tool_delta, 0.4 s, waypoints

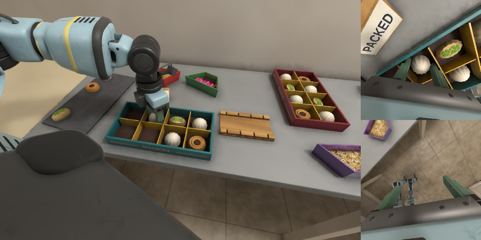R 436 130 -62, 0 100 1, 81 0 -58, 110. L -80 383 363, 0 100 1, 56 0 -83, 51. Base. Camera 405, 0 74 67, 100 0 0

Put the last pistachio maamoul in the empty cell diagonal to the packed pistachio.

R500500500 L499498463500500500500 B500500500
